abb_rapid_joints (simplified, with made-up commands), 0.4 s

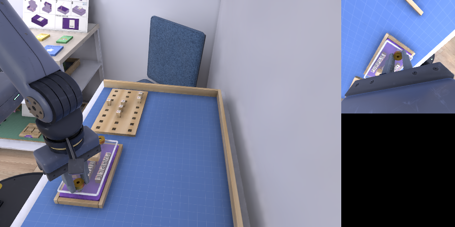R joints 24 48 88 0 44 -167, 481 -191 69, 0 0 -100, -61 -79 0, 22. Torso joints 538. Base. Camera 689 -509 518, -4 80 -60, 100 8 5
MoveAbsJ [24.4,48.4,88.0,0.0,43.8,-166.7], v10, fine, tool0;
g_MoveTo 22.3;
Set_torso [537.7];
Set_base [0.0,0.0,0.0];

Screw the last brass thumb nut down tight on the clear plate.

MoveAbsJ [24.4,48.6,87.9,0.0,43.7,-154.8], v10, fine, tool0;
g_MoveTo 0.0;
Set_base [-0.2,0.0,0.0];
